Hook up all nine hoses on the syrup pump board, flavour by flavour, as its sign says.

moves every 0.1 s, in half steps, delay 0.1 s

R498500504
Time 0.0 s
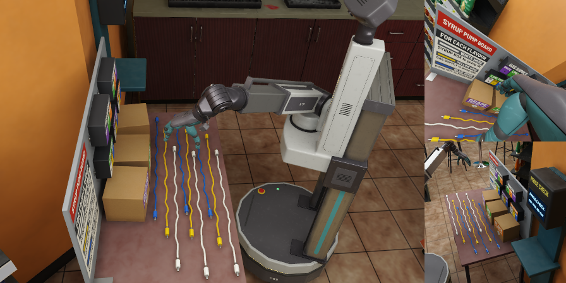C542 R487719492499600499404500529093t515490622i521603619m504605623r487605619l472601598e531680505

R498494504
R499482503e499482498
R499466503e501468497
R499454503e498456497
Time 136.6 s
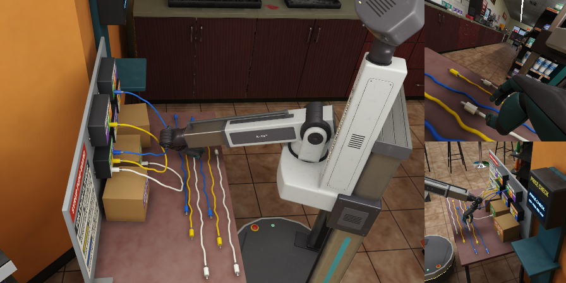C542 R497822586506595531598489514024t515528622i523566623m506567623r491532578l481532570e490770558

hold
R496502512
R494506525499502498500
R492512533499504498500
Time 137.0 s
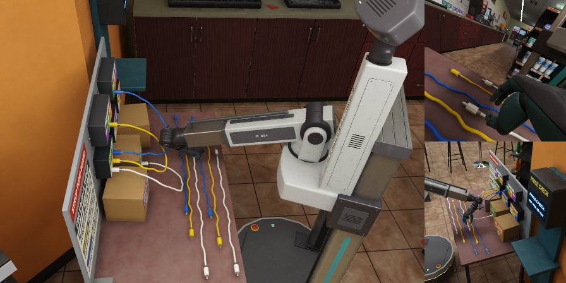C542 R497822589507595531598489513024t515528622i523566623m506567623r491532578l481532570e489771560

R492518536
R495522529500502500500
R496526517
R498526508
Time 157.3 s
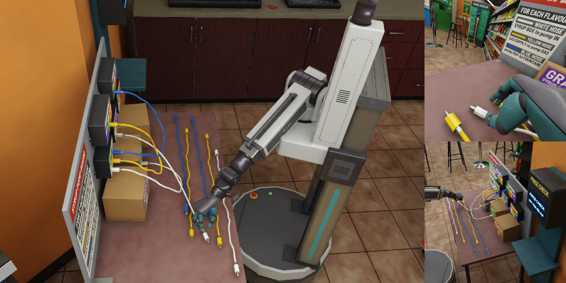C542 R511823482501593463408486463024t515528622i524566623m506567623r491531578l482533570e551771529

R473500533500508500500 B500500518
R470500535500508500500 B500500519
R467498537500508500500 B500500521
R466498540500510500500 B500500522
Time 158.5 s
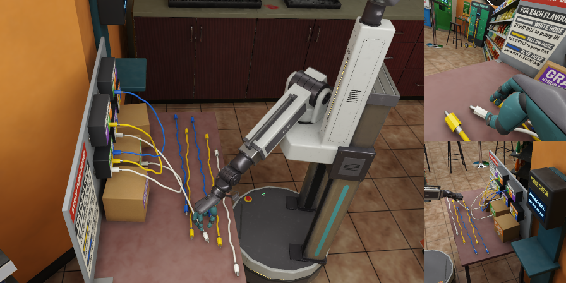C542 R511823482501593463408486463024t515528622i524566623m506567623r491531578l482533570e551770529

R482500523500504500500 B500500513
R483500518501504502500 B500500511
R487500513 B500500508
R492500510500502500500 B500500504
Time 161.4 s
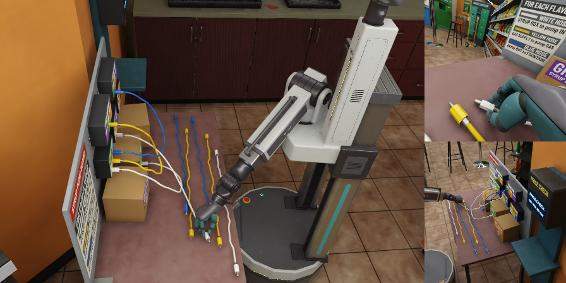C542 R512832480501593463408486463011t516534622i524560622m506558623r491531575l483532566e551778527

Rt501518493r500499496l501499496
Rr500499496l501499496
Rr500499496l500499496
hold
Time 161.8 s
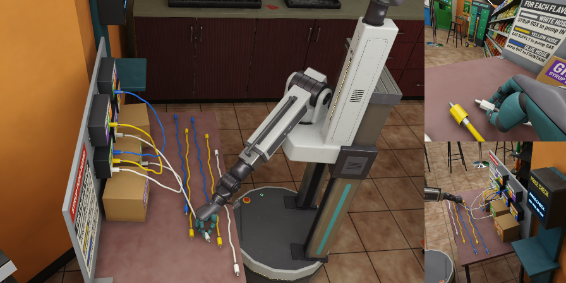C542 R513832480501593463408486463010t516534622i524560622m506558623r492530572l484531562e551778527

R496494500499500503500r500499496l500500498
R493478500500502507500r500499496l501501498
R485466495496510505500t501515495i499492498m500492497r500500496
R473458491492520498500t501512496i499493499m500493498r500500496l500501498
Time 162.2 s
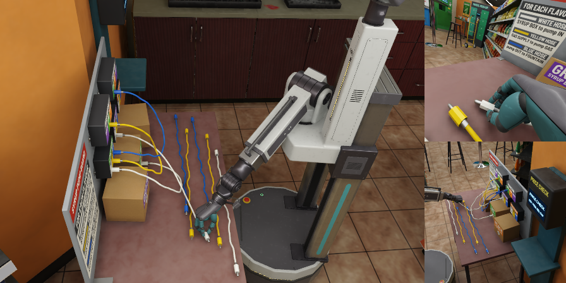C542 R512830480498593463408484463010t516534622i524560622m506558623r492528568l483530558e552777527

R464464492489530493500
R464476494489534490500t501513496m500493497r500500497
R465486496490534487500t501516495i499492498m500492496
R464490499492536486500t501514495i499493498r500501498
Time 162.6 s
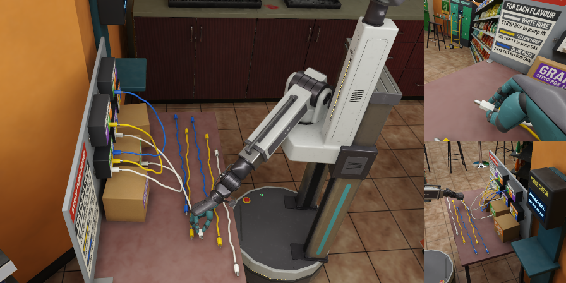C542 R505823477494590457402486483011t516533622i524559622m506558623r492528565l483531556e550772523

R463494502494536487500m499492497
R464496503495536489500t501516494i498493498
R463496504497538492500t501515495
R462496507500538493500t501516494
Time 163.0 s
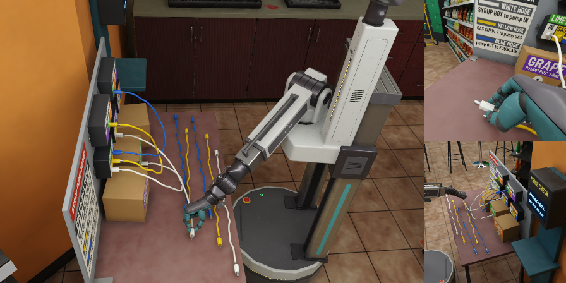C542 R497821477490589455401496514010t515533622i524559622m506558623r492529564l483531556e545769515

R462498512503536493500t501517494i499491498m500491496
R460498515506538494500t501516494i499492498m500492496
R459498518508538497500t501517494i499491498m499491496
R459498521511536498500t502520492i498491497m499490495
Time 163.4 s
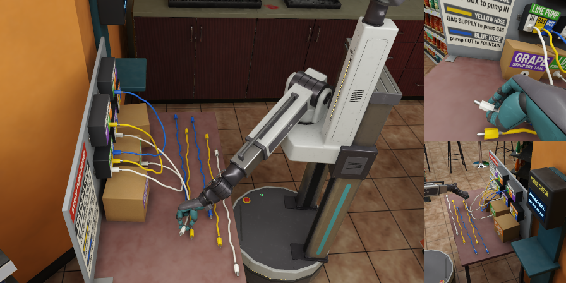C542 R488821480483590461409500541010t515533622i524558622m507558623r492529564l483531556e539768507

R461498524512536497500m499489495
R463500528512536497500t502521492
R465500531512536497500i498490497
R466500533514536496500
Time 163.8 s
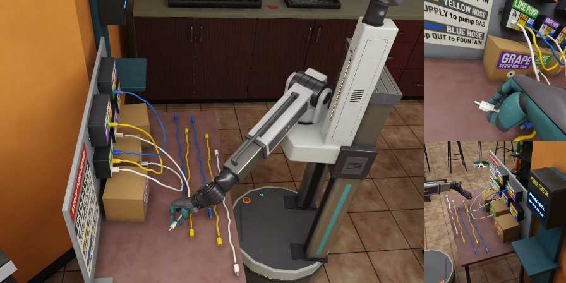C542 R480821486475593474424497564009t515534622i524558622m506558623r492529564l483531556e531768500

R471502537514536496500
R476504541510536496500
R484504543504536495500
R492504545501538494500
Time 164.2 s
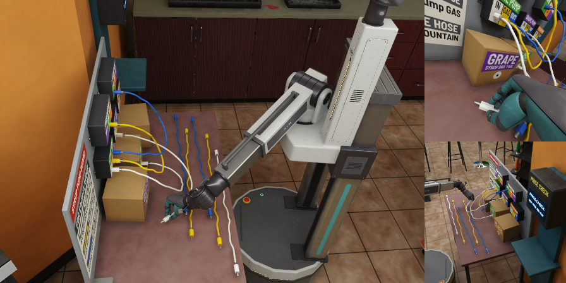C542 R474822495473596489444494583009t515534622i524558622m506558623r492529564l483531556e522769496

R500504545497538495500
R505504546492536495500
R505504546491536496500
R501504547489536497500
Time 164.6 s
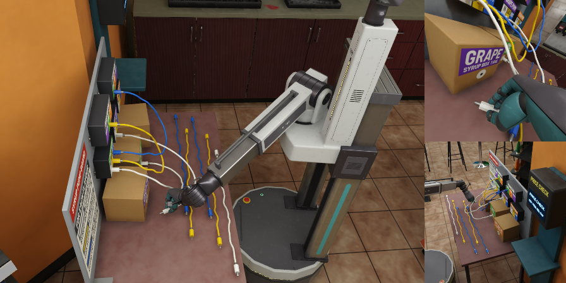C542 R474822503474596493466498594009t515534622i524558622m506558623r492529564l483531556e518768499

R490504544490536499500
R477504543493534500500
R470502535494530499500
R473500524497522499500
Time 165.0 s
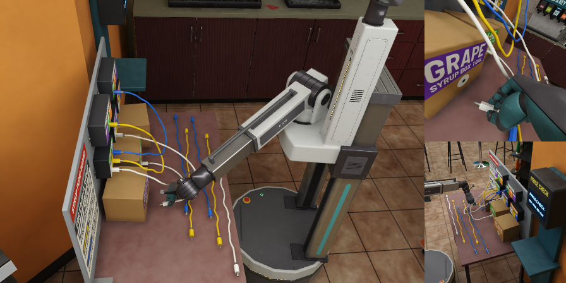C542 R471823514472596493496506600009t515534622i524558622m506558623r492529564l483531556e507767505

R482500516500512500500
hold
hold
hold
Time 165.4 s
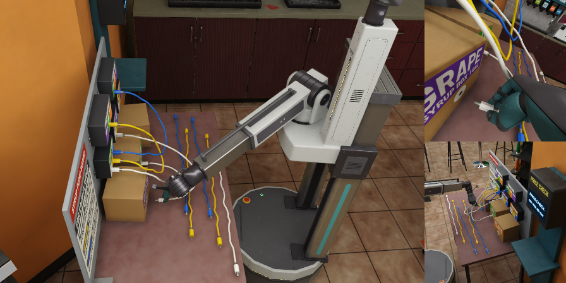C542 R468823516472596495504507600009t515534622i524558622m506558623r492529564l483531556e504767506

R498500501
hold
R498500501
R500500500499500498500
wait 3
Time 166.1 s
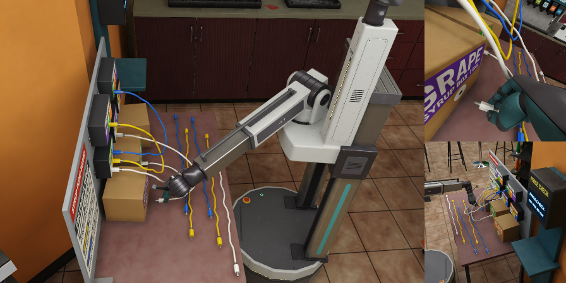C542 R468824516472596494504507600009t515534622i524558622m506558623r492529564l483531556e504767506

R489498502499502506500
R479498501500502512500
R471498502501504516500
R468496501499506517500
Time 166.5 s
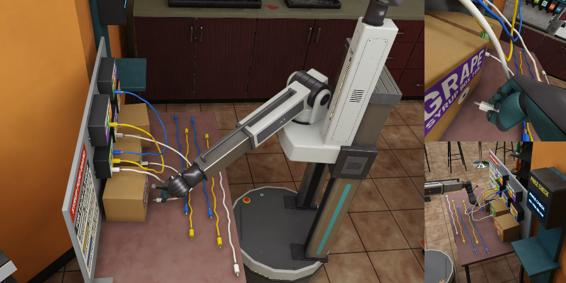C542 R464823516465593495505507600009t515534622i524558622m506558623r492529564l483531556e503768505

R471496502498504513500
R475498501
R479500504501500502500
R483500503
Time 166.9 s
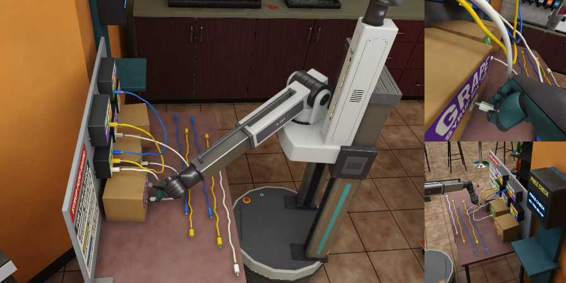C542 R459823516459591495506508599009t515534622i524557622m506558623r492529564l483531556e500769505

hold
hold
R496500500
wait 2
R483500503500496500500
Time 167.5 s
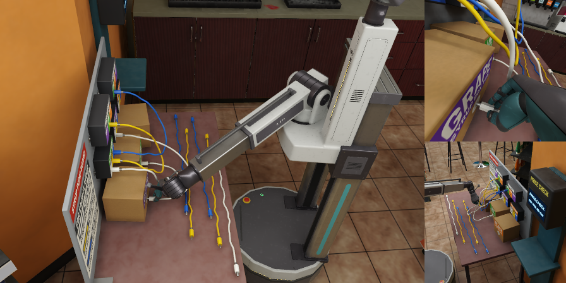C542 R458823516459591495507508599009t514534622i524557622m506558623r492529564l483531556e500769505

R474500507500494500500t504528486i497487495m499484492l501500502
R468500508500492500500t506535482i497483494m498481490
R460500511498490501500t507535481m498480489l501500501
R452502511498488501500t507536481i497484494m497481490
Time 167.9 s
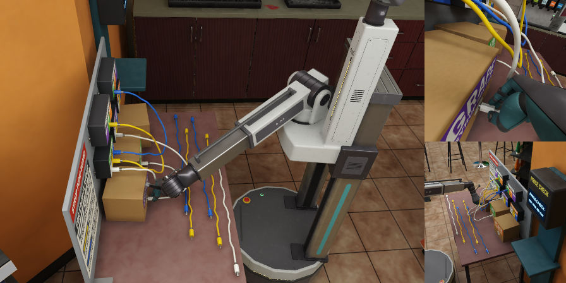C542 R455823517460591494502508600008t513534622i524555621m508557623r492529564l483531556e497769507

R454502510500490500500t508537482m497481491
R462502507501494502500t508532486i497491497m500483493l500500502
Rt508527489i500493497m500487494r500500499
Rt507522493i501497499m501490496r500500501l500500504
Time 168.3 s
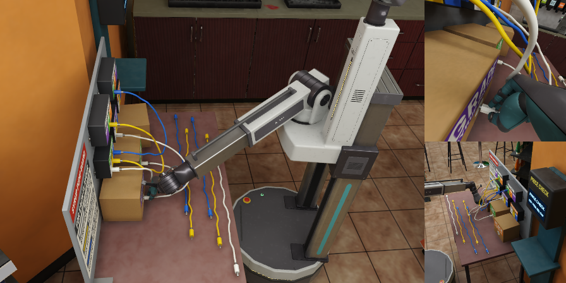C542 R451822519460591492498508600006t509533622i521550620m503556623r492529564l483531557e494769509

Rt508520494r500500503l501500505
Rt507522492i500498499m501488495l501500505
R484504501t507524492i499497499m500487495r499500502
Rt506525491
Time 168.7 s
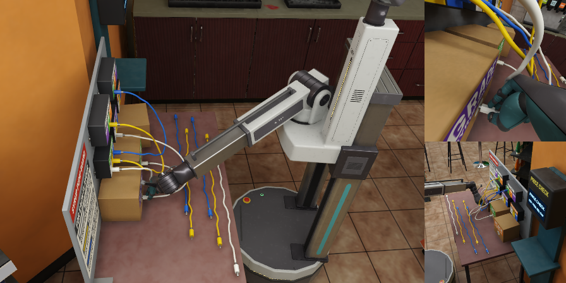C542 R450822519460591492497508600006t511533623i523549619m505556624r492529568l483531561e494769509

Rt507526490i499496498m500486494
Rt506527489i499495498m500485493
Rt506528488i498494497m499484492r500500498
Rt506530487m499483492l501500500
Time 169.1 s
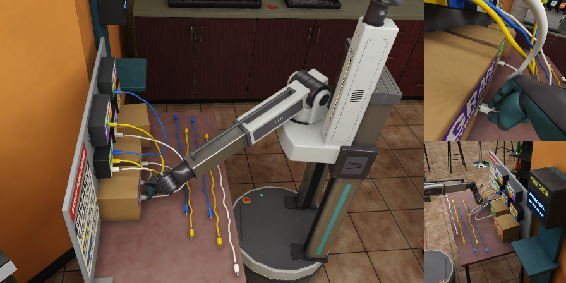C542 R449822519460591492497508600005t512533623i523549619m507556624r492529569l483531561e494769509

R485504498500500500500
R483506499500502500500t508532486i498493497m503482491r500500497
R480506498500504500500
R476508496498504501500t511533485i499491497r500500497l501500500
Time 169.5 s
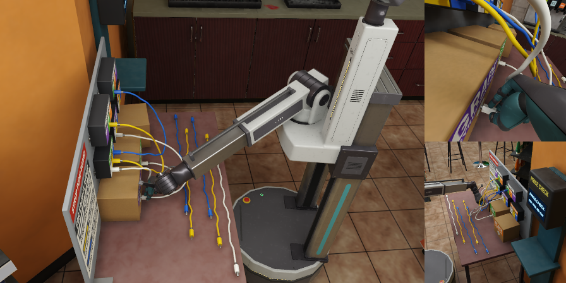C542 R448822519460591492498508600005t508534623i522550619m501557625r492529569l483531561e492769508

R476508496498502501500t511534484i499490496m504480490r500500497l501500499
Ri498489495m504478489r500500497
Rt511534483i497489495m503476488r500500497
Rt511535482i496488495r500500497
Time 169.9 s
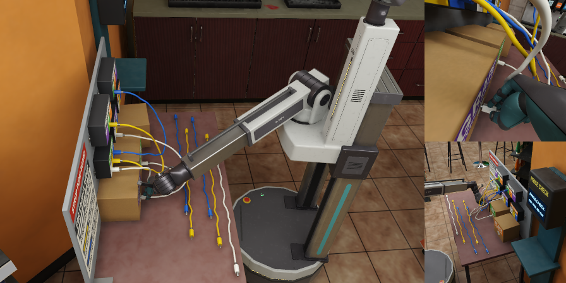C542 R448822519460591493501508600004t508537622i523551620m503560626r492529567l483531559e490769507

Rt511536481i496487494m501474487l500500499
Rt510534483i494491496m500475488
Rt509530486i495493497m501476489r499500499l500500501
R482508497t507516493i498501500m501487493r499500503l501500504
